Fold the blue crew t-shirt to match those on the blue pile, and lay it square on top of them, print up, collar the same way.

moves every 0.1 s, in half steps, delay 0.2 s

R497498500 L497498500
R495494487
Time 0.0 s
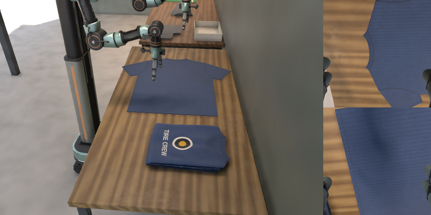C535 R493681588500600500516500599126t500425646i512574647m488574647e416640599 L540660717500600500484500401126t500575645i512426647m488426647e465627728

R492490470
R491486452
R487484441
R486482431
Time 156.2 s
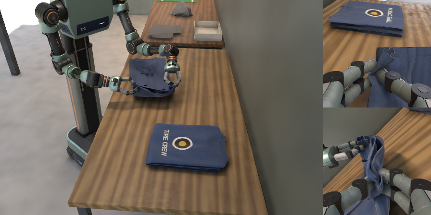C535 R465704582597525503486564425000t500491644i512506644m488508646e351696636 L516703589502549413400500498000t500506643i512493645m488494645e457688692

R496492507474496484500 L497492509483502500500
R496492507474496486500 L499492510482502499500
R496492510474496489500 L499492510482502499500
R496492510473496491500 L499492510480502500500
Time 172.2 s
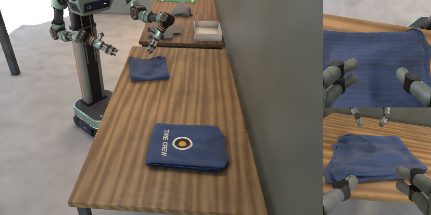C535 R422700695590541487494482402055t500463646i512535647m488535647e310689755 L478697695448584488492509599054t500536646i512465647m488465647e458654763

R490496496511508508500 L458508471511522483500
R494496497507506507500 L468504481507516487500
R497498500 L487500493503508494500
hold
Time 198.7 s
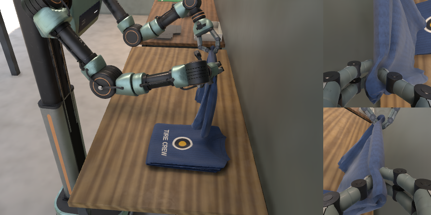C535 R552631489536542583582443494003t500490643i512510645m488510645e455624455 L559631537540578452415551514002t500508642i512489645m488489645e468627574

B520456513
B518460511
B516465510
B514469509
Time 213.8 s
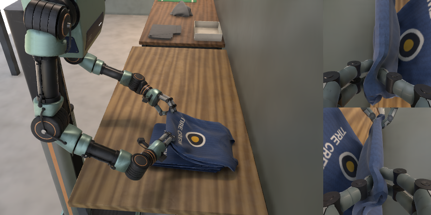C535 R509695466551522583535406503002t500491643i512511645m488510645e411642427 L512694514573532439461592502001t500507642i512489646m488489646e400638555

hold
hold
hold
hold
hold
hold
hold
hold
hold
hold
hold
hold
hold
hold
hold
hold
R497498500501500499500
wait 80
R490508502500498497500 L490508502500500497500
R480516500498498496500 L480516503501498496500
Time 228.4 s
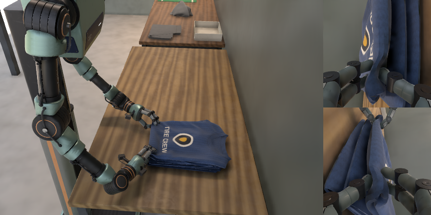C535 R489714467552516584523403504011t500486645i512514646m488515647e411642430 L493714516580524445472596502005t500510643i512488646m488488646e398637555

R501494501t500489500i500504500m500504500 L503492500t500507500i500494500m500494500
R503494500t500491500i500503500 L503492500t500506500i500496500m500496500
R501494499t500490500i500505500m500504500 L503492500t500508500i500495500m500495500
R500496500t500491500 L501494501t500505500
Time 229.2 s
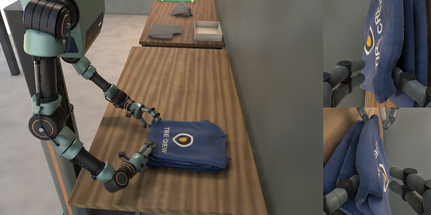C535 R490711467552516584523403504039t500469645i512525647m488525647e408642429 L493712516580524445472596502035t500527645i512475647m488475647e397637555

R490496490t500502501 L490498507
R490496487t500505500 L486498509t500499501
R487496485501500499500t500502499i500497499m500497499 L482498510i500499500m500499500
R484498485t500503500i500501500m500501500 L480498512
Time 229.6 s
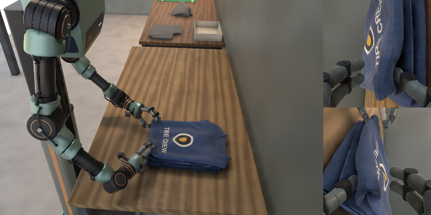C535 R489711465552516584523403504041t500468646i512526647m488525647e407642428 L492712517580524445472596502036t500528645i512474647m488475647e396636556

R481498482t500502500 L482498513
R481498479 L479498513
R480498478m500502500 L478498515t500501500m500499500
R480498478i500501500 L475498515
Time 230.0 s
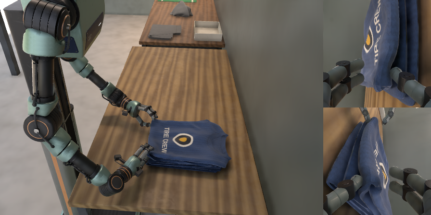C535 R486710462552515584523403504037t500471646i512525647m488525647e405641426 L489712519580524445472596502036t500527646i512474647m488474647e393635557

R481498479 L478498515
L487500507
R496500499
L500500500
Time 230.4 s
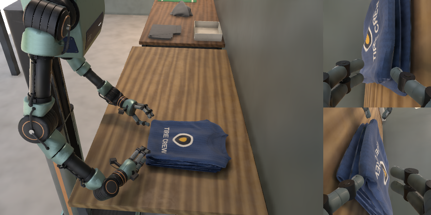C535 R482710457552515584522403504037t500472646i512527647m488527647e403640423 L484711522580524445472596502037t500528646i512474647m488473647e390633559

hold
R500496500t500497500i500503500m500502500 L499496501t500503500i500497500m500497500
R499492499500500503500 L499490501500502503500
R497486497500500506500t500495500i500505500m500505500 L497486503499502504500t500505500i500495500m500495500
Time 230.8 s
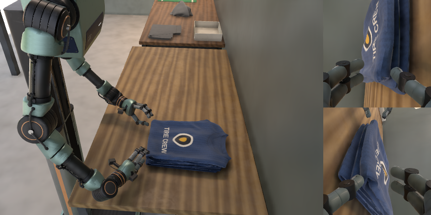C535 R481710457552515584522403504038t500472646i512527647m488527647e403640423 L483711522580524445472596502038t500528646i512473647m488473647e390633559

R499482499502502507500 L499484504500502506500
R499480499502502507500t500495500i500505500m500505500 L499482504500502506500t500505500i500495500m500495500
R499480499500502506500 L499478504499504504500
R499480499500500506500t500495500i500505500m500505500 L499480504497504506500t500505500i500495500m500495500
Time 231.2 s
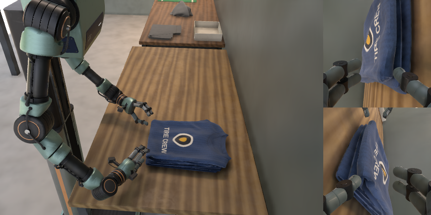C535 R481708456552516584526403503046t500468646i512531647m488531647e400639422 L483709522578526444470595502046t500532646i512469647m488469647e388632560

R500478500500500506500 L500478503497502506500
R500478500502500507500t500495500i500505500m500505500 L500476503500502506500t500505500i500495500m500495500
R500478500502502507500m500504500 L500476503500502506500
R500474500502502507500t500495500i500505500m500506500 L503474503499504507500t500505500i500494500m500495500
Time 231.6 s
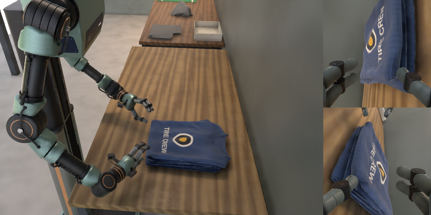C535 R481704456552519584530405503056t500463646i512536647m488536647e396637420 L483705523576528442466594501056t500537646i512465647m488464647e385630562

R500472500502502507500t500496500i500504500 L503474503497506509500
R503470500502502510500t500494500i500506500m500506500 L504470504497506509500t500505500i500494500m500494500
R504470501500502511500 L507468504499504510500
R504466501502502513500t500494500i500506500m500505500 L509466503497504511500t500506500i500494500m500494500
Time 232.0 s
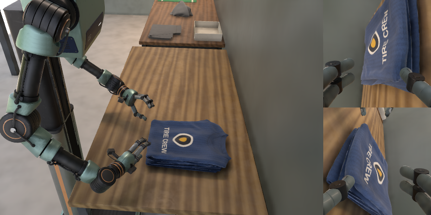C535 R481698456552521583536407501067t500458646i512541647m488542647e391634418 L483699523572532439461592502067t500543646i512459647m488459647e381627564

R506466500503502511500m500504500 L509464503497506511500t500504499
R507464501502502510500t500494500i500506500m500506500 L510462501499506510500t500506499i500494499m500494499
R507464501502502510500t500496500 L511462503499506510500i500496500
R507464501503502511500t500495500i500506500m500506500 L511462503496506510500t500506500i500494500m500494500
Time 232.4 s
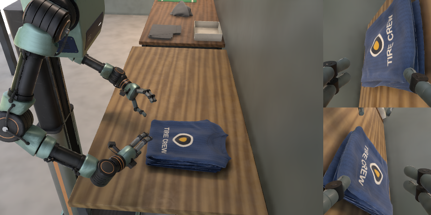C535 R482692456551524583543410500077t500452646i512547647m488546647e388632415 L484693524568537436454589502077t500548646i512453647m488453647e380626567

R510464501503502511500t500496500 L511464503496506510500m500496500
R509464503502502513500t500495500i500505500m500505500 L513464501497504511500t500504500i500495500m500496500
R508466500500502511500t500496500i500504500m500504500 L513464501497504511500t500504500i500496500m500496500
R507470501502502510500t500495500i500505500m500505500 L511466500499506510500t500505500i500495500m500495500
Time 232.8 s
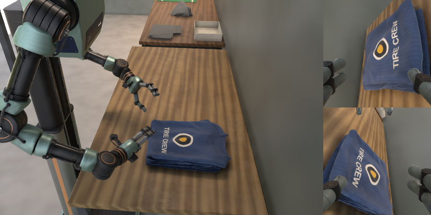C535 R483685456550527582550413498089t500447646i512553647m488552647e386629412 L486686524562540433448585503089t500554646i512447647m488447647e380626571

R507470501502502510500t500496500i500504500m500504500 L510468498497506509500t500505500i500496500m500495500
R507470501502502510500t500495500i500505500m500505500 L510470498497504509500t500505500i500496500m500495500
R507470501503502508500t500495500i500505500m500505500 L511470500497504509500t500505500i500495500m500495500
R506474503502500507500t500495500i500505500m500505500 L508472500499504507500t500504500i500495500m500495500
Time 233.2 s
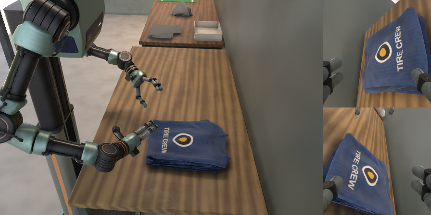C535 R485679456549531582557418497099t500441646i512558647m488558647e385627407 L489679524557544430442581504099t500559646i512442647m488443647e382626575

R506474503500500508500t500495500i500505500m500505500 L508474500499504507500t500505500i500495500m500495500
R509474503502502510500t500495500i500505500m500505500 L507474498497506509500t500504500i500495500m500495500
R509474503503502508500t500496500i500505500m500505500 L508474500497506509500t500505500i500495500m500495500
R507474504502502507500t500495500i500505500m500505500 L510472498499504507500t500504500i500495500m500496500
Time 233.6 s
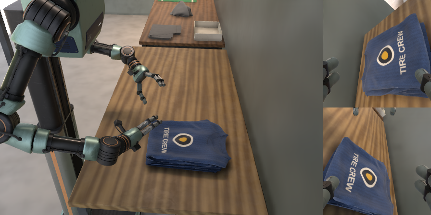C535 R486673456547533582562422496111t500435646i512563647m488563647e385625404 L490673524552546428437578505111t500565646i512437647m488437647e384627578

R506474503500502508500t500496500i500504500m500504500 L510474498499504507500t500505500i500496500m500496500
R506476503502502510500t500495500i500505500m500505500 L508474497497504509500t500505500i500496500m500496500
R507478501502502510500t500496500 L507478498499504510500t500505500i500496500m500495500
R506480503502500507500 L507482498499504507500m500497500
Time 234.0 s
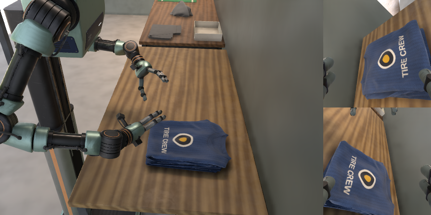C535 R488668457546535581567426494124t500429646i512570647m488570647e386623400 L492668523547548426433574506123t500570645i512430647m488431647e388628582

Rm500501500 L504488498t500501500
hold
hold
hold
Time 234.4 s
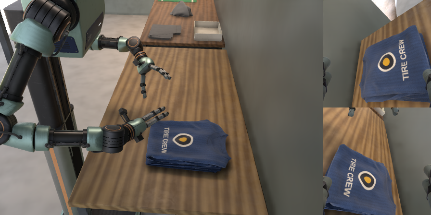C535 R489665457545537582571430493126t500425646i512574647m488574647e387622397 L493664523542550424430571507126t500575645i512426647m488426647e391630585

hold
hold
hold
hold
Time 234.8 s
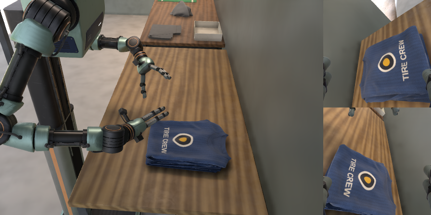C535 R489665457545537582571429493126t500425646i512574647m488574647e387622398 L493664523543549424430571507126t500575645i512426647m488426647e391630585

hold
hold
hold
hold
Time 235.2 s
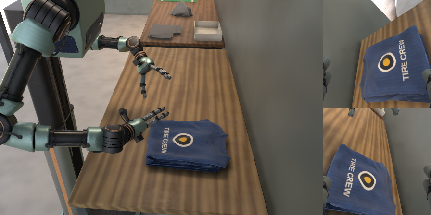C535 R489665457545537582571430493126t500425646i512574647m488574647e387622398 L493664523543549424430571507126t500575645i512426647m488426647e391630585

hold
hold
hold
hold
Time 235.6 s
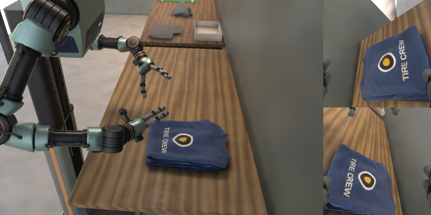C535 R489665457545537582571430493126t500425646i512574647m488574647e387622398 L493664523543549424430571507126t500575645i512426647m488426647e391630585

done
